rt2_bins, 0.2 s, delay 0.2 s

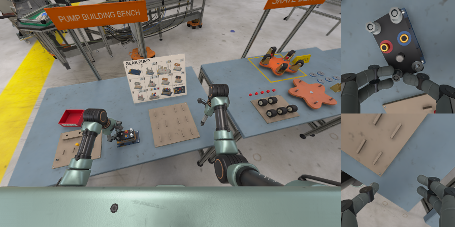R 523 -213 121, 0 0 -100, 81 -59 0, 69, tips 0 -44 146, 12 43 147, -12 43 146. L 452 322 70, 11 -4 -99, -96 24 -12, 14, tips 0 16 129, 12 -15 131, -12 -15 131. Base. Head 0 56. Camera 124 1 777, 55 0 -83, 0 -100 0

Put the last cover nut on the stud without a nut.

0 128 128 128 128 128 128 115 128 128 128 128 128 128 128 128 128 128 129 138 130 132 130 215 128 130 128 128 126 128 128 126 128 128 128 128 128 128
